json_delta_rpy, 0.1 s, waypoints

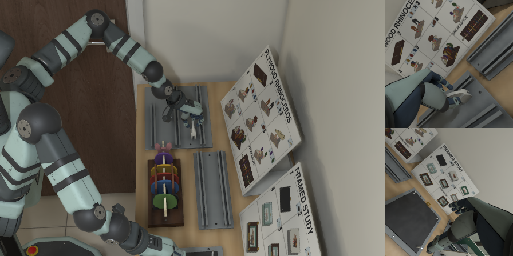R 455 -308 258, 0 0 -100, 100 0 0, 81, tips 13 -10 103, 18 89 104, 3 90 105, -11 90 102. L 576 292 62, 1 0 -100, -100 -8 -1, 12, tips 12 -22 104, 13 -56 105, 5 -37 62, -8 -34 55. Base. Camera 473 -968 1522, 5 65 -76, 100 -7 1

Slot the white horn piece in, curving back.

{"right": {"position": {"x": -0.1, "y": -0.4, "z": 0.0}, "rotation": {"roll": 0.0, "pitch": -0.1, "yaw": 0.0}}, "left": {"position": {"x": 0.0, "y": 0.0, "z": -14.0}, "rotation": {"roll": 0.1, "pitch": -0.1, "yaw": -0.6}, "thumb": {"thumb_x": 0.1, "thumb_y": 0.2, "thumb_z": 0.0}, "index": {"index_x": -0.1, "index_y": -0.2, "index_z": 0.0}, "middle": {"middle_x": -0.1, "middle_y": 0.0, "middle_z": -0.8}, "ring": {"ring_x": 0.0, "ring_y": 0.0, "ring_z": 0.1}}, "base": {"forward": 0.3, "left": 0.0, "turn_left": 0.0}}
